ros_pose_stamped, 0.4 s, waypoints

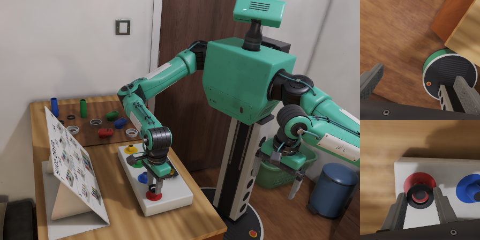R 596 52 99, -1 -1 -100, -14 -99 1, 41. L 453 398 280, 0 0 -100, 0 -100 0, 110. Base. Camera 1152 627 833, -65 -58 -49, -70 70 11
right_pose: {position: {x: 0.5960, y: 0.0523, z: 0.0987}, orientation: {x: 0.998, y: -0.068, z: -0.003, w: 0.005}}
right_gripper: {position: 0.0409}
left_pose: {position: {x: 0.4534, y: 0.3985, z: 0.2802}, orientation: {x: -1.000, y: 0.000, z: 0.002, w: 0.002}}
left_gripper: {position: 0.1100}
base: {forward: 0.0000, left: 0.0000, turn_left: 0.000}

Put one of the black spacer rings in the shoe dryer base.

right_pose: {position: {x: 0.5957, y: 0.0528, z: 0.0787}, orientation: {x: 0.998, y: -0.068, z: -0.003, w: 0.005}}
right_gripper: {position: 0.0358}
left_pose: {position: {x: 0.4535, y: 0.3984, z: 0.2802}, orientation: {x: -1.000, y: 0.000, z: 0.002, w: 0.002}}
base: {forward: 0.0000, left: 0.0001, turn_left: 0.000}
